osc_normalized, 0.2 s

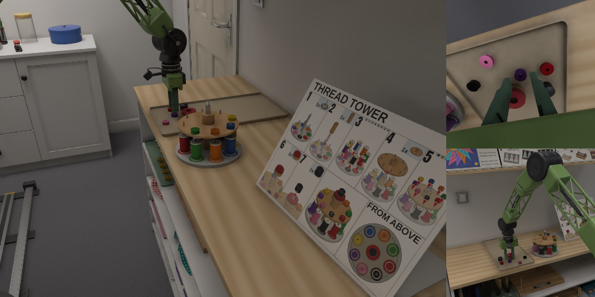R 851 208 850, 0 0 -100, 4 100 0, 36. Base. Camera 535 -995 1369, 34 81 -48, 92 -39 0

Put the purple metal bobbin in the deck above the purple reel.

[0.001, 0.002, -0.079, 0.000, 0.000, 0.000, 0.31, 0.000, 0.000, 0.000]
